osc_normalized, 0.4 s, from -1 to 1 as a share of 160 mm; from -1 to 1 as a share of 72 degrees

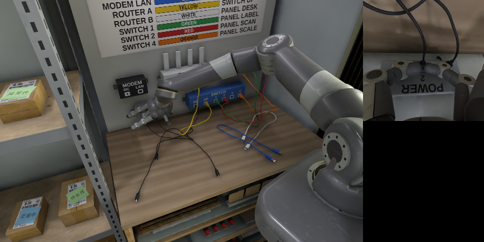R 835 55 77, 58 -3 -81, 16 98 8, 5, tips 0 -16 157, 30 125 157, 0 12 160, -30 125 157. Base. Camera 2 438 711, 68 -44 -59, -56 -82 -4

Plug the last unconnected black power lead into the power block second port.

[0.000, 0.000, 0.000, 0.000, 0.000, 0.000, 0.93, 0.000, -0.129, 0.085, 0.000, -0.005, 0.009, 0.000, 0.196, 0.140, 0.000, -0.005, 0.009, 0.000, 0.000, 0.000]
